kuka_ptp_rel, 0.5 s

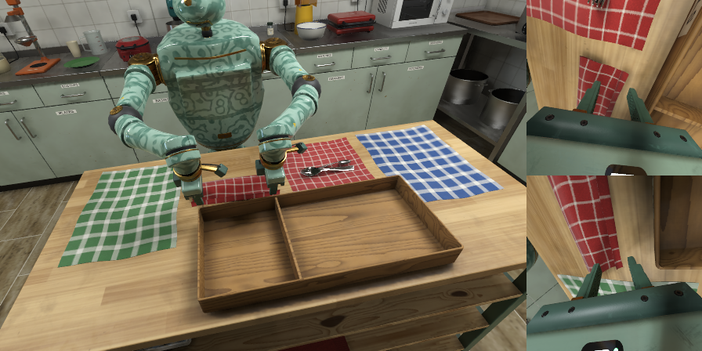R joints 93 12 -75 55 143 -141 10, 575 -108 59, -34 1 -94, 94 -3 -34, 47. L joints 97 10 -83 50 144 -134 -1, 584 108 55, -34 0 -94, 94 -3 -34, 48. Torso joints 226. Base. Camera 1206 -14 606, -76 12 -63, 21 98 -6

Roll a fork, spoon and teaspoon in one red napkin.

R: PTP_REL {A1 -1.59, A2 6.03, A3 2.48, A4 25.84, A5 -9.13, A6 6.92, A7 12.50}
R: GRIP(73.7)
L: PTP_REL {A1 -0.24, A2 8.52, A3 2.31, A4 29.31, A5 -10.35, A6 9.40, A7 13.38}
L: GRIP(73.7)
